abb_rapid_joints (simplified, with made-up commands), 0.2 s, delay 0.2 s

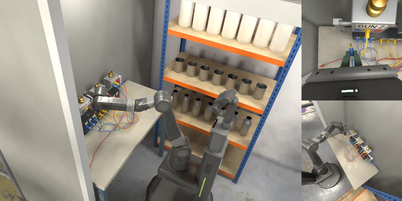R joints -30 28 56 -9 76 23, 625 218 1038, 37 5 -93, 13 -99 0, 12. Torso joints 265. Base. Camera -249 1150 2256, 33 -68 -66, -88 -47 4
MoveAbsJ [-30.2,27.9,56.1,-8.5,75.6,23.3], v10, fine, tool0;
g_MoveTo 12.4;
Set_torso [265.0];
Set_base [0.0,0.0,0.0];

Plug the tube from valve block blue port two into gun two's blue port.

MoveAbsJ [-28.3,31.6,52.7,-10.7,76.1,28.7], v100, fine, tool0;
g_MoveTo 0.4;
Set_base [-0.2,0.0,0.0];
